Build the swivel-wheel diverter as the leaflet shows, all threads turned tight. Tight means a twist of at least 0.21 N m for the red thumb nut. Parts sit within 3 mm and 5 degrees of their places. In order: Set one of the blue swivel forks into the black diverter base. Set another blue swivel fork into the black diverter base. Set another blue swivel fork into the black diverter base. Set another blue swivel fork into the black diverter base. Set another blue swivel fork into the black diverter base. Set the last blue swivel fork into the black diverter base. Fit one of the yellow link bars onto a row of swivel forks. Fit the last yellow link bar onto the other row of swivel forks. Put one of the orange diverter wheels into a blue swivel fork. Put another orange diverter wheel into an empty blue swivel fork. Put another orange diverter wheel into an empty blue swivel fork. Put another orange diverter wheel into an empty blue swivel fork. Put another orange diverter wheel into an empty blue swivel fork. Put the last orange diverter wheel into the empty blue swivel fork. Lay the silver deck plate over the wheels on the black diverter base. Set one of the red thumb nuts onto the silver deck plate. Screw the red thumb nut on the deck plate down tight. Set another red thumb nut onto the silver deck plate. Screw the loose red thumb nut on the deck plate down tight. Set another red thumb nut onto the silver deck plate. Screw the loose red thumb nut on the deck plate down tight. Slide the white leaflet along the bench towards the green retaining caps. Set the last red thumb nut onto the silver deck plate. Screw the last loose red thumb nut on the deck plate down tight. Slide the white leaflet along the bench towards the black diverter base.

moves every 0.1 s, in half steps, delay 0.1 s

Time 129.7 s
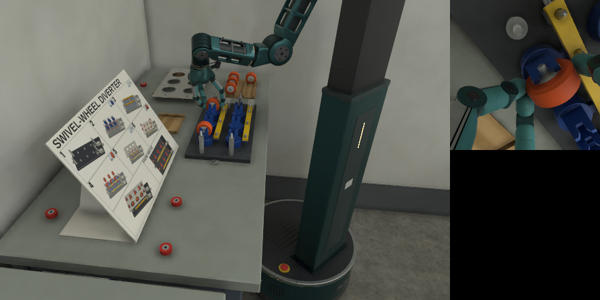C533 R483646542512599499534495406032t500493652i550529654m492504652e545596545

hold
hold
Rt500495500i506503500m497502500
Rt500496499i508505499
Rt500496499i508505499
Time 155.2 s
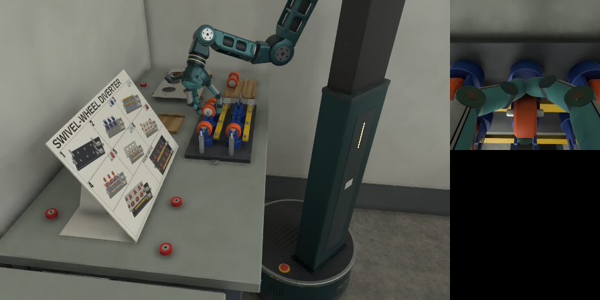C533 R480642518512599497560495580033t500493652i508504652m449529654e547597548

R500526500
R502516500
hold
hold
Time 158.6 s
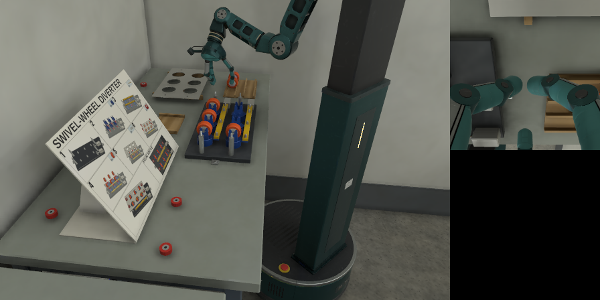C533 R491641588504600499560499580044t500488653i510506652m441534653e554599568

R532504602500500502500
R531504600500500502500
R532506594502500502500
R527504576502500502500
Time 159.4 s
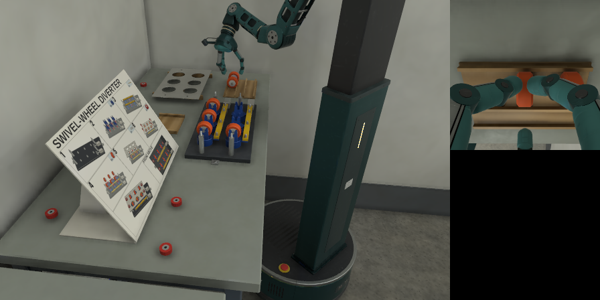C533 R501642619500600499560500580044t500488653i510506652m441534653e553594583

hold
R500504500
R500520500
R500538498
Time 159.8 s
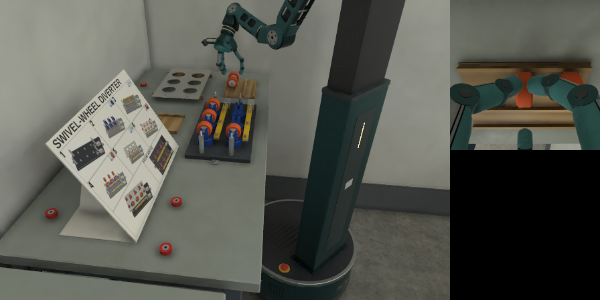C533 R501643619500600500560500580044t500488653i510506652m441534653e553594583

R502546498
R502546498502498502500
R502538500
R502526500
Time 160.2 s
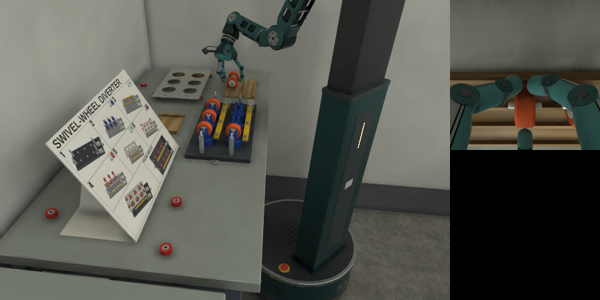C533 R502652619500600500560500580044t500488653i510506652m441534653e554595582

R502512502
hold
R500500500
hold
Rt500506499i495497499m506497501
Rm508495501
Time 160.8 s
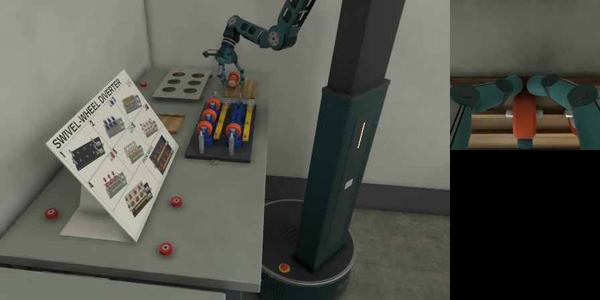C533 R502655619500600501560500580044t500488653i510506652m441534653e554595582

Ri496498499m508495501
Rm508495500
Rm508495500
Rm508495500
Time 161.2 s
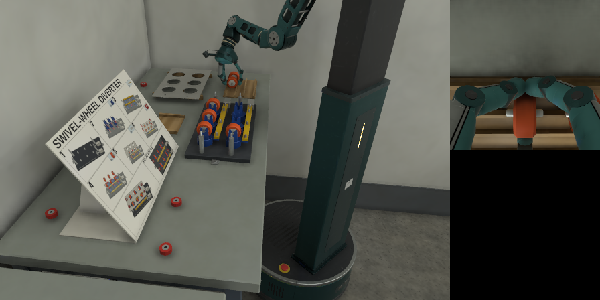C533 R502655619500600501560500580034t500492652i507504652m448530654e554595582

hold
Rt500503498
Rt500504497i496498498
Rt500505497
Ri497498498
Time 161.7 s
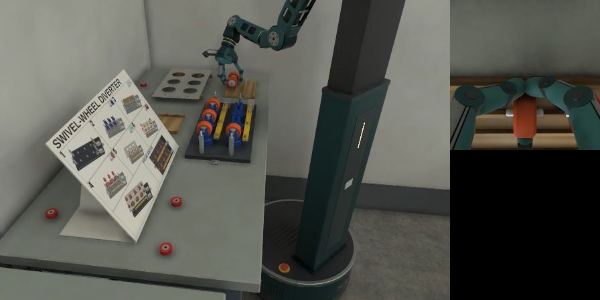C533 R502655619500600501560500580033t500492652i507504652m449529654e554595582

Rt500506498i498499499
hold
R500496500
R500480500
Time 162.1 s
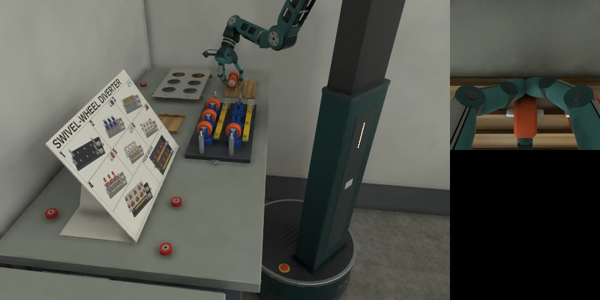C533 R502655619500600501560500580032t500493652i508504652m449529654e554595582

R500458498
R500432488503500506500
R502418473508500513500
R505428444507500515500
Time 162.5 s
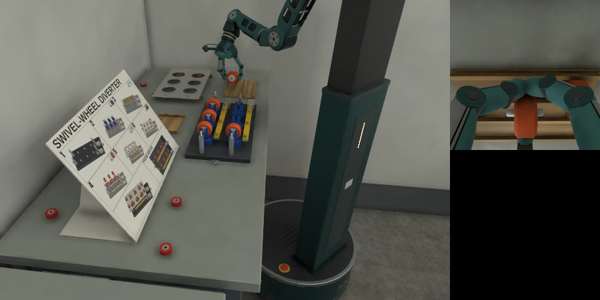C533 R502646618498600502560500580032t500493652i508504652m449529654e555596581

R506446418504500513500
R505470400499500504500
R502486394495500493500
R500494394491500485500
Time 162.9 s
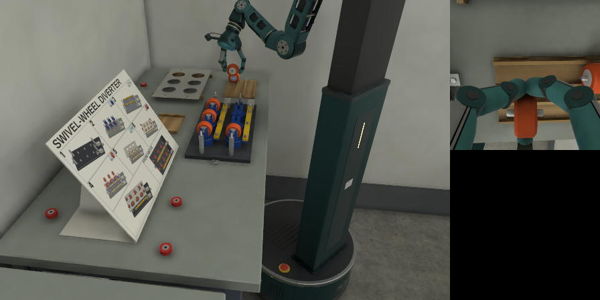C533 R502635603490599505560502580032t500493652i508504652m449529654e562600570

R498494395491500483500
R501494396493500483500
R503494396495500483500
R502494394498500488500
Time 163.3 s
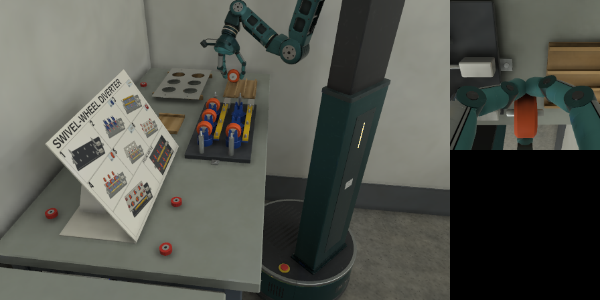C533 R503633581501600501560499580032t500493652i508504652m449529654e564601563

R502492394499500494500
R502492394497500496500
R503494396497500496500
R502494394
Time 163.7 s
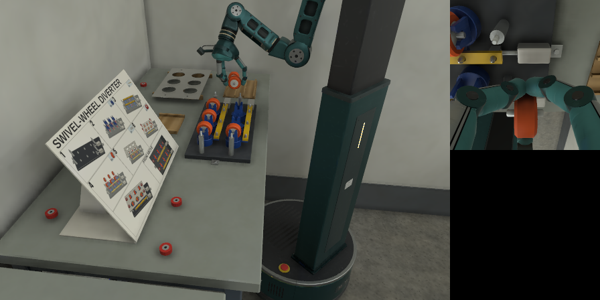C533 R503632558508600500560495580032t500493652i508504652m449529654e567602557

R502492394498500498500
R502494394497500496500
R502494394
R501496398500500498500
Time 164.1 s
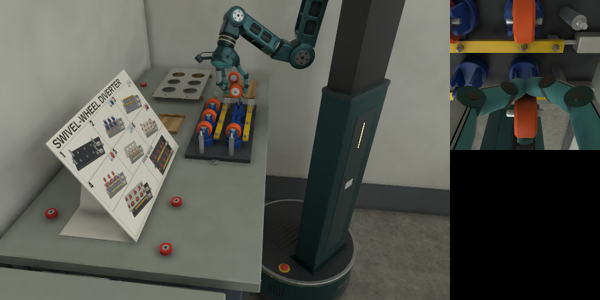C533 R504631536510599499559494580032t500493652i508504652m449529654e567602554

R502500406500500498500
R501518435498500498500
R501532467498500498500
R501526492
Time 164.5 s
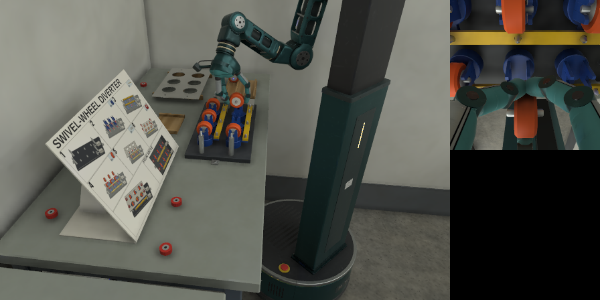C533 R504631517512599500559493580032t500493652i508504652m449529654e564602550

hold
hold
hold
R500512500
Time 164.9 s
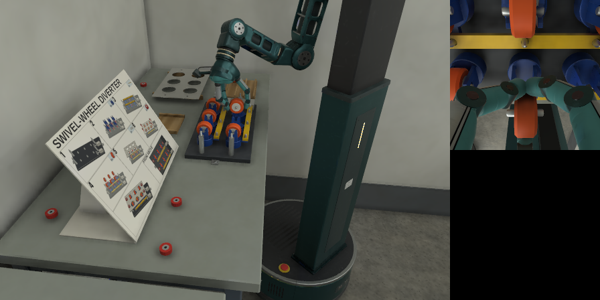C533 R504635516512599499559493580032t500493652i508504652m449529654e565602550

R500524498502498500500
R500530498
R500528500
R500526502
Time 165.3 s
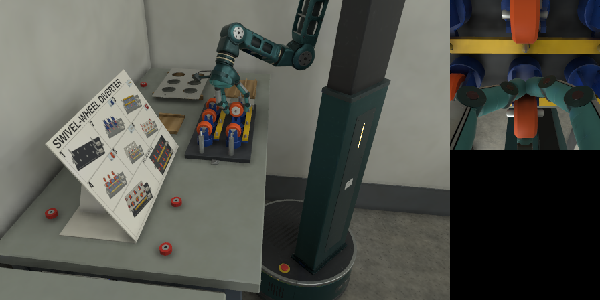C533 R504639515512599500559493581032t500493652i508504652m449529654e566602551

R502526502
R502526500
R500524500
R500516500
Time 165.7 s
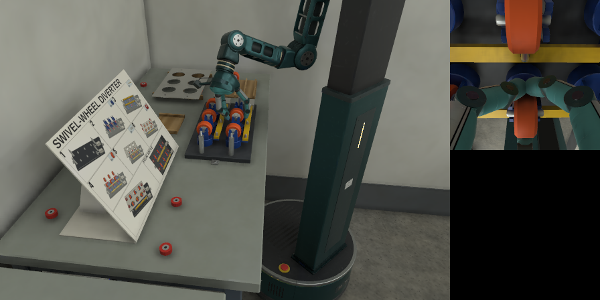C533 R504645516512599500559493581032t500493652i508504652m449529654e568602551

hold
hold
Rt500495500i503502500m494503500
Rt500496499m492505499
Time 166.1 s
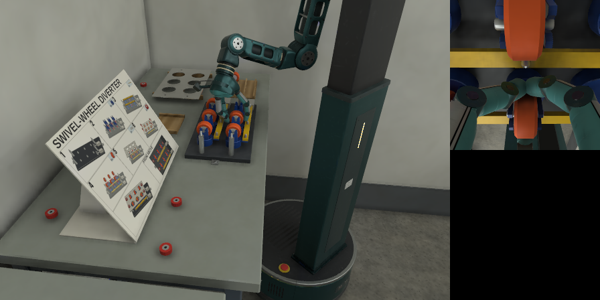C533 R504647516512599500559493581032t500494652i508504652m449529654e568602551

Rt500496499m492505499
Rt500497500m493504499
Rt500500501
Rm494504499
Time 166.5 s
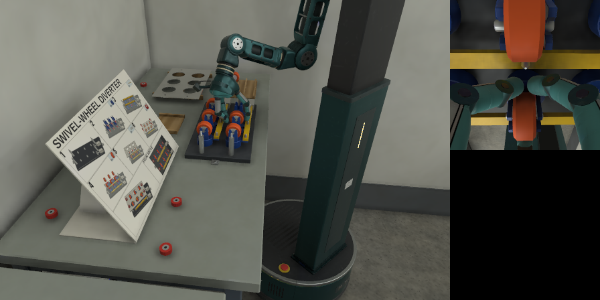C533 R504647516512599500559493581041t500489651i510506652m445532653e568602551

hold
hold
Rm497502500
Rt500499500m501499500
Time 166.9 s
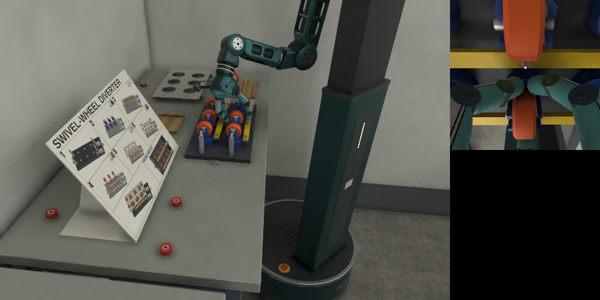C533 R504647516512599500559493581045t500489652i511506652m440535653e568602552

Rm503498500
hold
hold
R498498500
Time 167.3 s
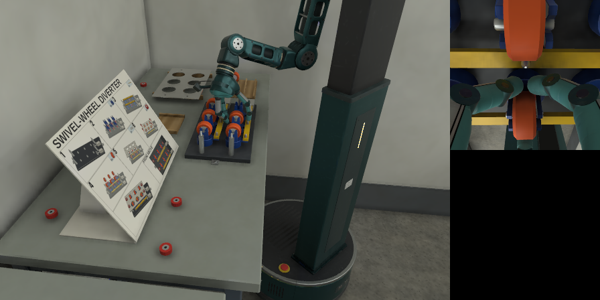C533 R504647516512599500559493581044t500489652i511506652m441534653e568602552

R496494501
R496478501
R496462503
R497446521
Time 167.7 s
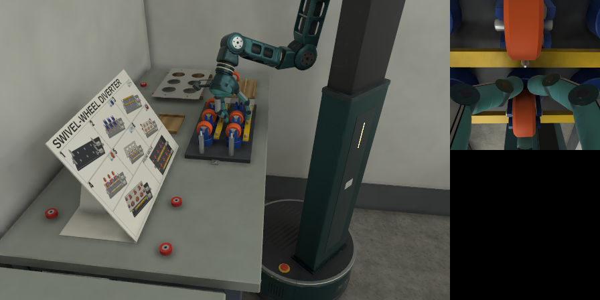C533 R504645516512599500559493581044t500489652i511506652m442534653e567602551

R499442543500500502500
R500462573
R502488595500500502500
R502504605
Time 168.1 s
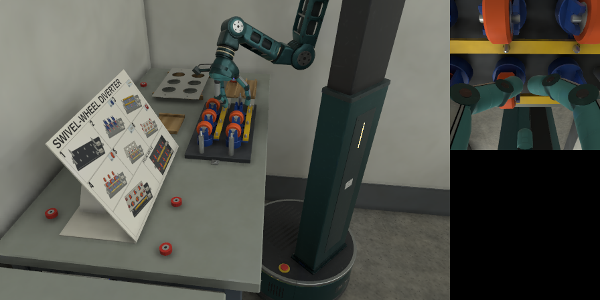C533 R503635524511599500559494581044t500488652i511506652m442534653e567602552

R499508604502500502500
R499508604503500504500
R499508604
R500508606501500504500
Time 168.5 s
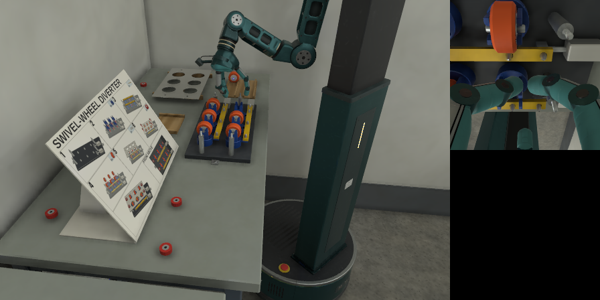C533 R504636546509600500559495581044t500488652i511506652m442534653e570603555

R500508606
R500508606500500502500
R499508604503500504500
R499508604503500504500
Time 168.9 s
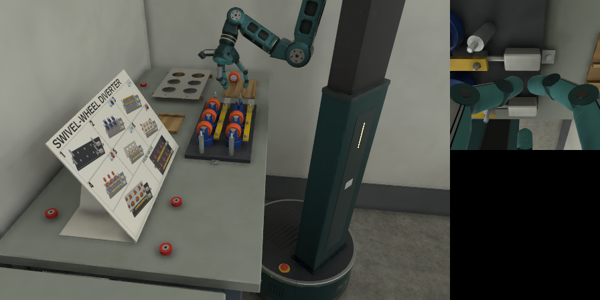C533 R504637568507600499559497581044t500488652i511506652m442534653e567602559

R499508604503500504500
R499506604503502506500
R501508603504502510500
R501508603506500511500
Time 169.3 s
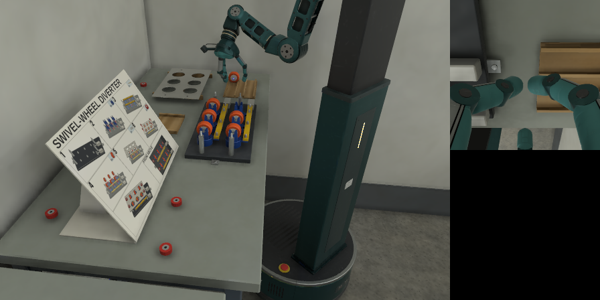C533 R503639591503600500560498580044t500488652i511506652m442534653e562601566

R501508603506500511500
R499506602505500507500
R499506602
R499506602500500498500
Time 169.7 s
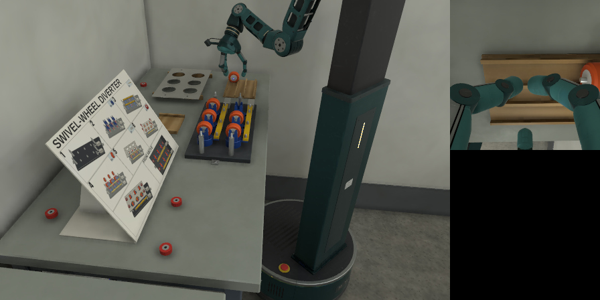C533 R504641613495600503560501580044t500488652i511506652m442534653e558598576

R498508596497500494500
R499506575497500492500
R501502553497500494500
R500500526
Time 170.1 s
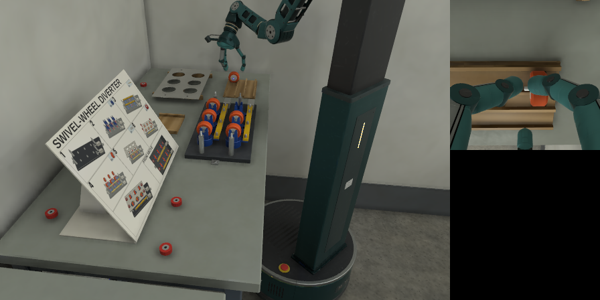C533 R503642632499600501560500580044t500488652i511506652m442534653e552590591

hold
hold
hold
R498520500500500498500
